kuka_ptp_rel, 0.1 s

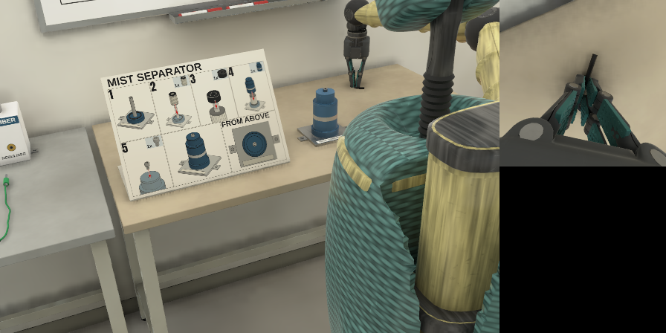R joints 107 36 63 57 111 84 -129, 965 -401 17, 0 0 -100, -57 -82 0, 7. Torso joints 421. Base. Camera -585 515 700, 83 -27 -49, -35 -94 -6

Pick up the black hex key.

PTP_REL {A1 0.37, A2 0.31, A3 -0.03, A4 0.70, A5 -0.05, A6 0.11, A7 0.35}
GRIP(6.8)
